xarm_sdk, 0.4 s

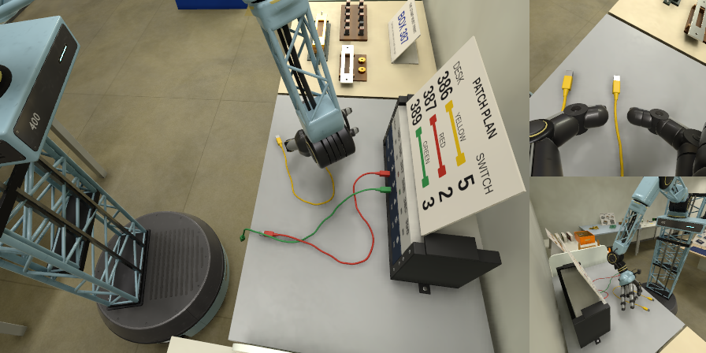R 721 97 914, 1 70 -72, 98 14 16, 22, tips 0 -23 158, 30 123 158, 0 22 160, -30 125 157. Camera 586 -493 1625, -2 55 -83, 99 -11 -9
arm.set_servo_cartesian([721.3, 96.8, 914.2, 167.6, -42.9, 106.9])
arm.set_gripper_position(122)
arm.move_thumb(0.0, -23.5, 157.6)
arm.move_index(30.3, 123.4, 158.2)
arm.move_middle(0.0, 21.6, 160.2)
arm.move_ring(-30.3, 124.9, 156.8)

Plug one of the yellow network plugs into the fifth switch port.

arm.set_servo_cartesian([720.9, 99.3, 909.2, 167.6, -42.9, 107.4])
arm.move_thumb(0.0, -23.4, 157.6)
arm.move_index(30.3, 126.0, 155.6)
arm.move_middle(0.0, 21.7, 160.1)
